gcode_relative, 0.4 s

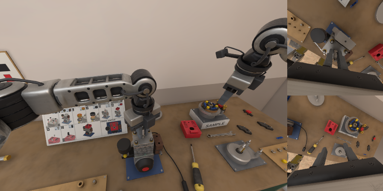R 409 -362 317, 28 -11 -95, 54 -80 25, 53. L 383 -50 202, 0 0 -100, 44 -90 0, 15. Base. Camera 128 -13 542, 82 -13 -55, -16 -99 0

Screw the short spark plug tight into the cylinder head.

T2 G91 G1 X-0.5 Y0.5 Z-0.3 A0.0 B0.0 C-50.1 S6.9
